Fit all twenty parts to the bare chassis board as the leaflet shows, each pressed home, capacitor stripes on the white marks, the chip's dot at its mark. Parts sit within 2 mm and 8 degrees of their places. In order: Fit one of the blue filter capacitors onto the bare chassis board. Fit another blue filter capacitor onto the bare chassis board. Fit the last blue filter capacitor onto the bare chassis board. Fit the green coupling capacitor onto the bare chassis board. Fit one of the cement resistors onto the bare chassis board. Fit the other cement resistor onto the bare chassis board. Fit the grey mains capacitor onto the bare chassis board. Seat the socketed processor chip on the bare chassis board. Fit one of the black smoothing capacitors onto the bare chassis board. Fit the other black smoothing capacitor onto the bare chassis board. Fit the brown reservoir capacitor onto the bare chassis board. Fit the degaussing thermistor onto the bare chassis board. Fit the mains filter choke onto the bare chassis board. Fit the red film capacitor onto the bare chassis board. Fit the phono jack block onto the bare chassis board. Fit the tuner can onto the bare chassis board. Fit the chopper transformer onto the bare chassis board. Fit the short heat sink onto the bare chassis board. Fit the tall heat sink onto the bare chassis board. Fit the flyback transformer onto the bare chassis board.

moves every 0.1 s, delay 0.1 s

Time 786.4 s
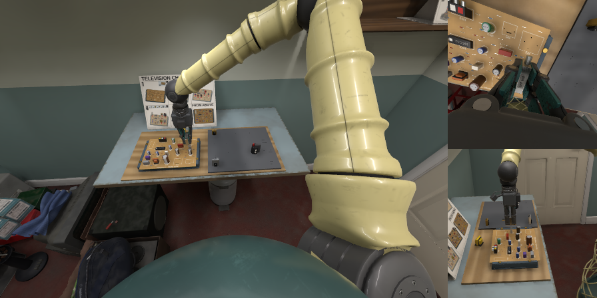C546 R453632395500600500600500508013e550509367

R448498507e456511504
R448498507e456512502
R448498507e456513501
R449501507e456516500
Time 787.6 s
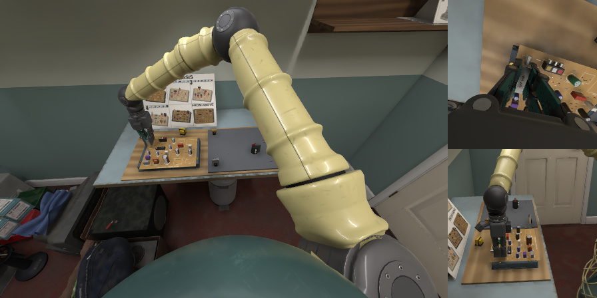C546 R405641402500600500600500508013e506526369

hold
hold
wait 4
R500502500
R501504500
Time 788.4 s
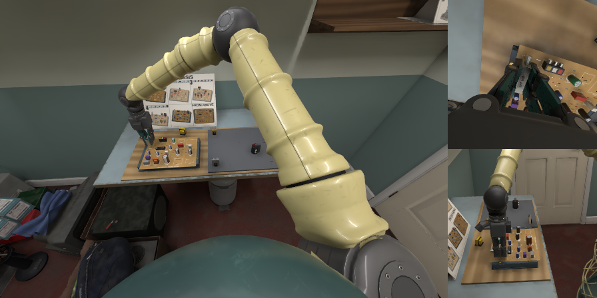C546 R405641402500600500600500508013e507526369

R501505500
R500505500
R500505500e500506503
R500505500
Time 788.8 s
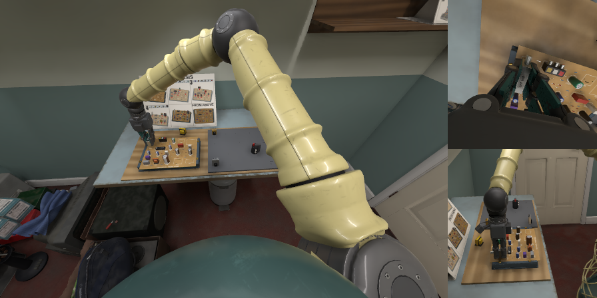C546 R406643402500600500600500508013e506527370

R500504499500501500500
R500501499
hold
hold
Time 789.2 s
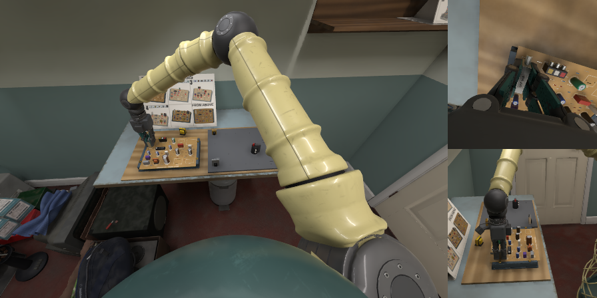C546 R406644403500600501600500507013e506528370

R500505499
R500508499
R500511500
R500513500
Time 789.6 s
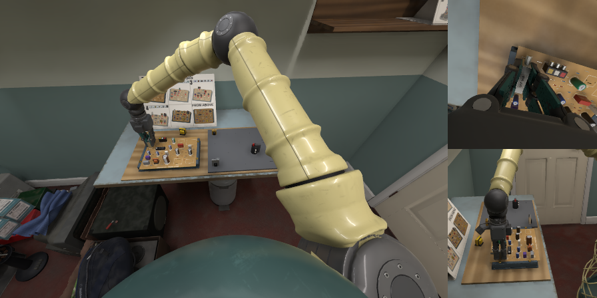C546 R405644403500600501600500507013e506528370

R500513499
R500512499
R500508499
R500503499
R500500499
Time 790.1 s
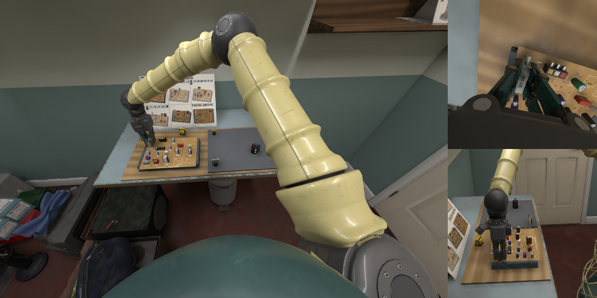C546 R405644403499600501600500507013e506528370

R500498499
R500497499
hold
hold
R500498499
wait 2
R500498499499500499510
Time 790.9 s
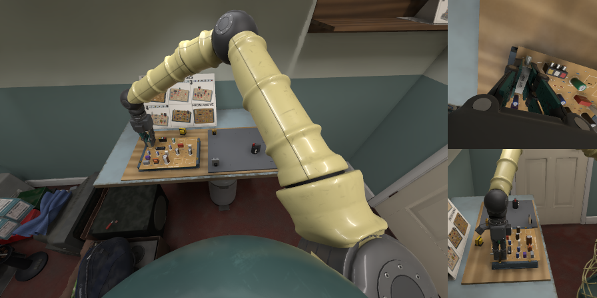C546 R406644402499600501600500507013e506528370

hold
hold
hold
hold
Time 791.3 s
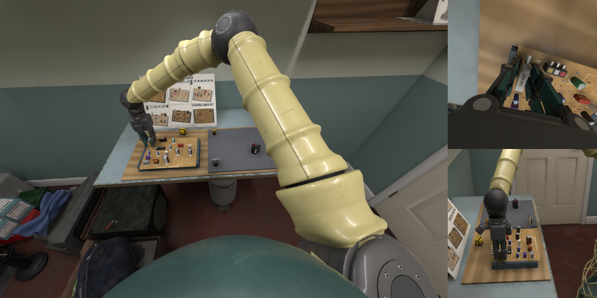C546 R406644402500600500600500507023e506528370

hold
R500488500e505496500
R500475500e508489498
R500466500e508484495
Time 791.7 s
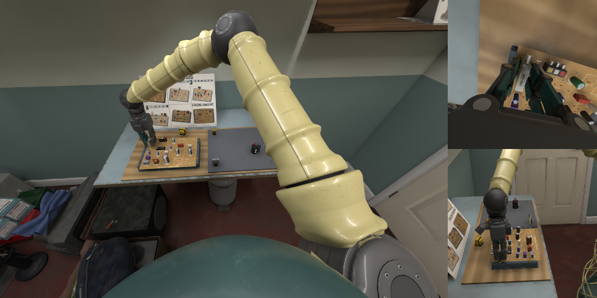C546 R406642402500600500600500507023e507527370

R501466500500499500500e508484495
R505475504500493500500e511490499
R509486508500488500500e513497503
R511492509500486500500e514502505
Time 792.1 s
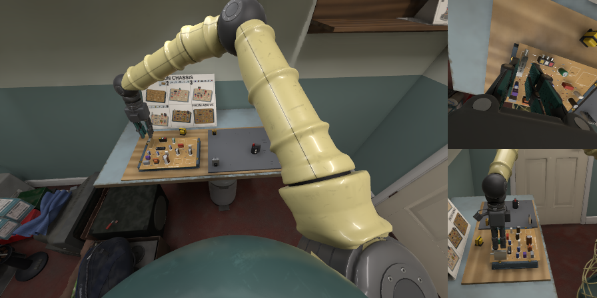C546 R407629404500600500599500514023e512521369

R512492510500485500526
R515493512500483500500
R519497515500482500500
R521502518500482500500
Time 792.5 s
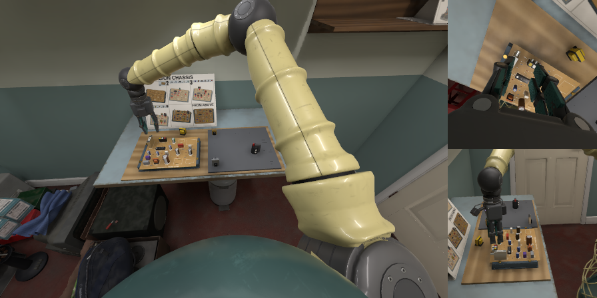C546 R412626408500600500594500534049e517522371

R521505518500482500500e521512510
R521506517500481500500
R521508517500481500500
R520508517500482500500
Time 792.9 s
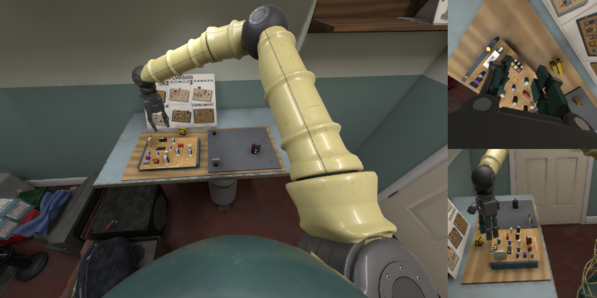C546 R421627415500600500581500558049e526526374

R520507517500482500500
R521507517501482500500e519512507
R521507517501482500500
R520508516500481500500
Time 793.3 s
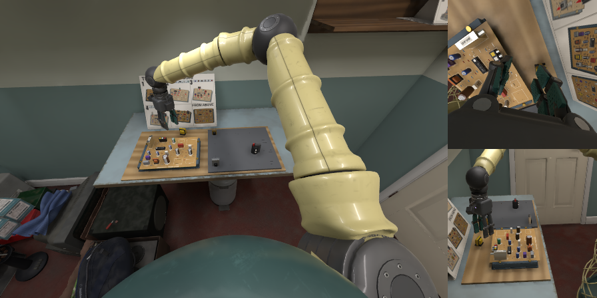C546 R430630423500600500562500578049e534531377

R518507515500481500500
R515508512500482500500
R511509510500483500500e510512505
R506511506500487500500e506511504
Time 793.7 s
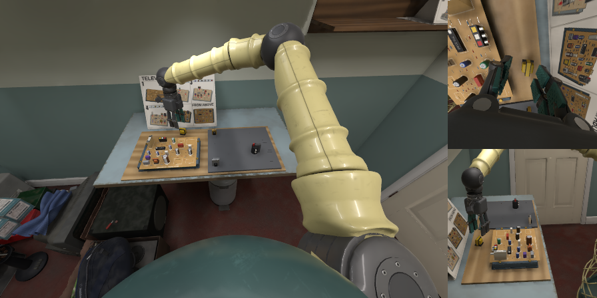C546 R438634429500600500538500593049e540535379

R503510503501493500500e503508503
R501507500501497500500e501504501
hold
R500499500
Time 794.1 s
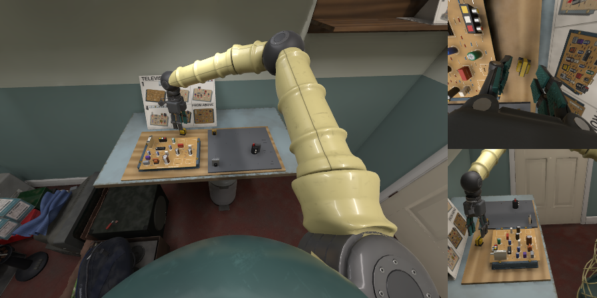C546 R440638431500600500525500597049e542539381

hold
hold
hold
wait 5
R501509501500498500496
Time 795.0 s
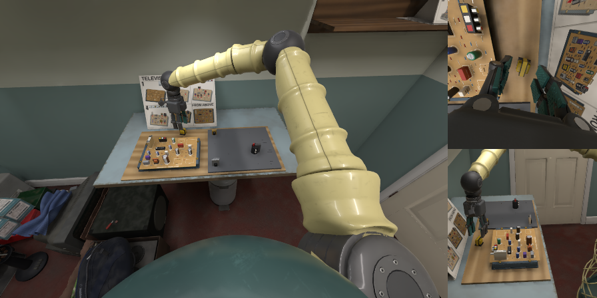C546 R440638431500600500525500597049e542539381

R502518502500497500500
R502524501
R500522500
R500518499e497512504
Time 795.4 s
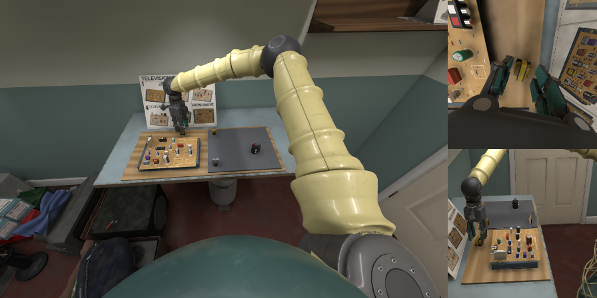C546 R441647431500600500523500597045e541543382

R500512499
R500506500
hold
hold
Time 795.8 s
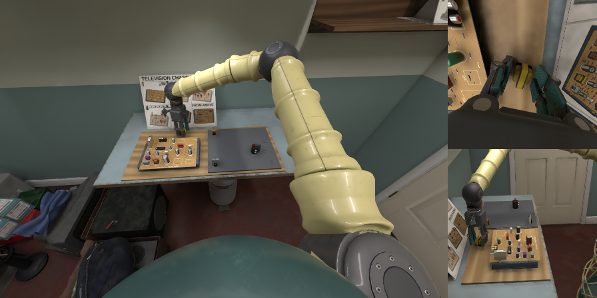C546 R441651431500600500523500597045e541545382

R500499500500500500460
R500500500500500500460
R500500500500500500460
hold
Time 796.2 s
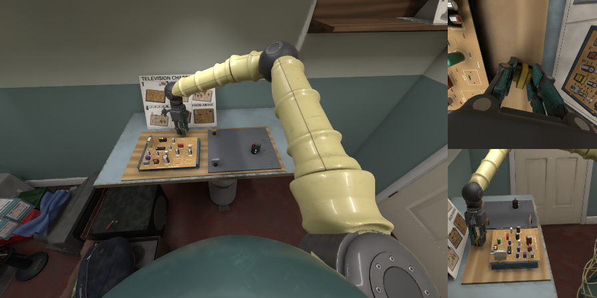C546 R441650431500600500523500597029e541545382

hold
R500499499
R500497499
R500494500
R500492500
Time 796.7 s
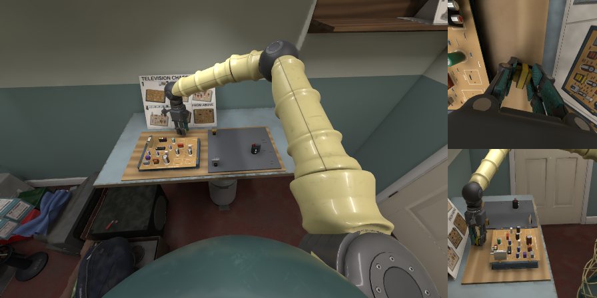C546 R441650431500600500523500597029e541545382

R500494500
hold
hold
R499488498
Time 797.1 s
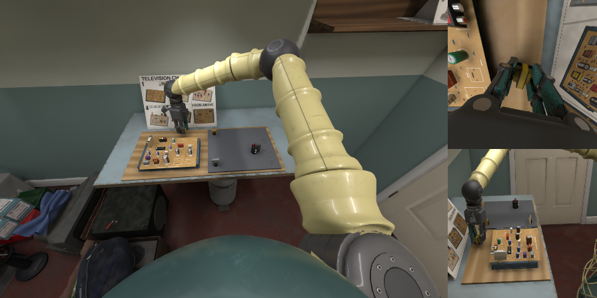C546 R441648431500600500523500597029e541544382

R500475495500499500500
R501464486500496500500e511482495
R502463475500494500500e515480494
R503472462500493500500e516478493
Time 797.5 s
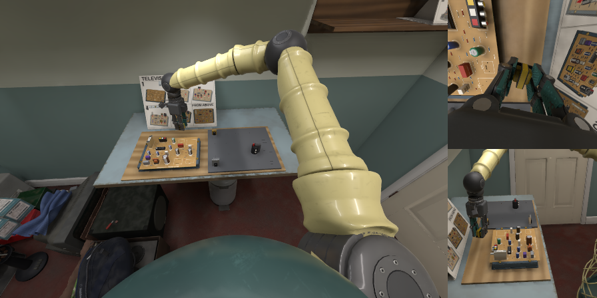C546 R441637427500600501519500598029e544539381

R504484453499493499500e515480493
R504494449499493499500e513485494
R504498448499493500500e511487494
R504500447499493500500e510489495
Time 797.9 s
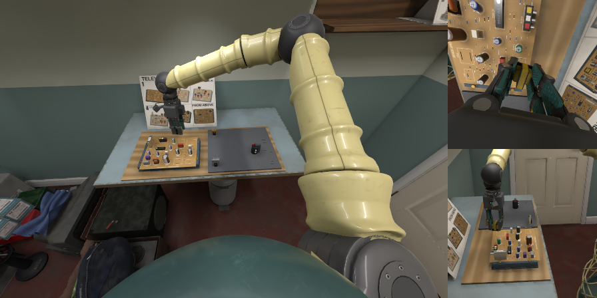C546 R443631405500600501507499600029e552528377

R504501447499493500500e507489495
R504503448499493499500e504490496
R504507450499493499500e501494497
R503516458499494500500e498499500
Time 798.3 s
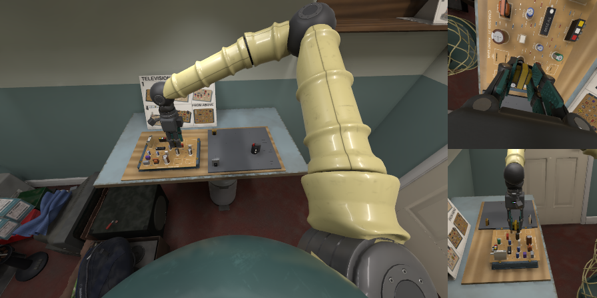C546 R444632383500600500497500600029e554524375

R502523469500495500500e495506503
R501522483e495508504
R501517494e495507503
R500508499e499504502
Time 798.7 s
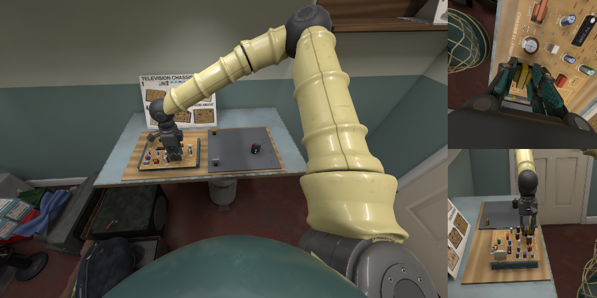C546 R445640374500600500492500600029e552526376

Re499501500
hold
hold
hold
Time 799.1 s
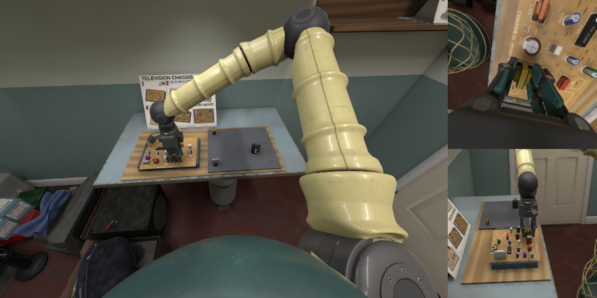C546 R445641374500600500493500600029e551526376

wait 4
R499502499
R499505499
R499506499
R499505499
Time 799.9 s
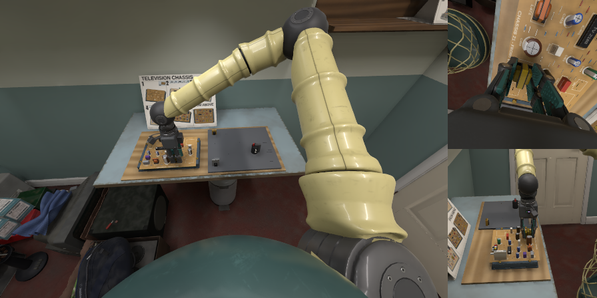C546 R445643374500600500493500600029e550527376

R500505499
R500505500
hold
hold
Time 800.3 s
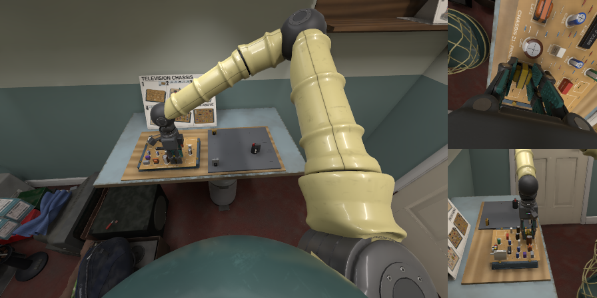C546 R445644374500600500492500600029e550527377

R500506500
R500509500
R500511500
R500512500
R500513500
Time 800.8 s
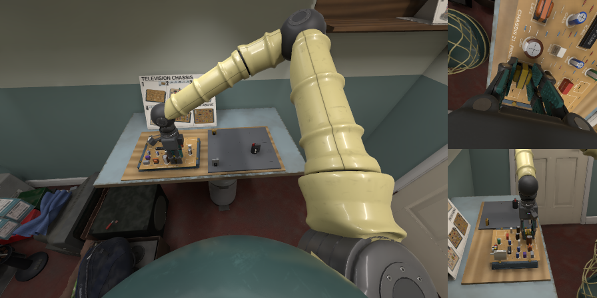C546 R444644374500600500493500600029e549528377

R500512500
R500508500
R500503499
R500500499e501502501
R500498499
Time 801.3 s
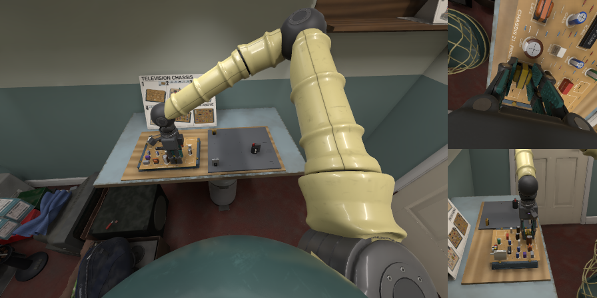C546 R445644374500600500493500600029e550527376

R499497499
hold
hold
R499498499
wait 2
R500498500500500500510
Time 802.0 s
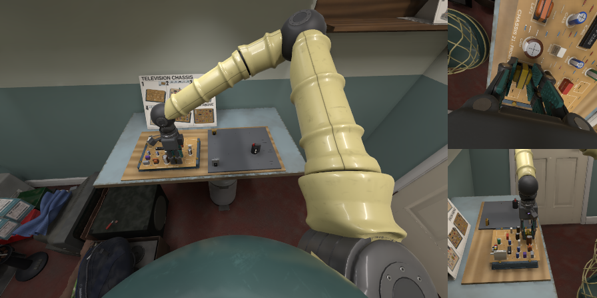C546 R445644374500600500493500600029e550528377

R500498500500500500509
R500499499
hold
hold
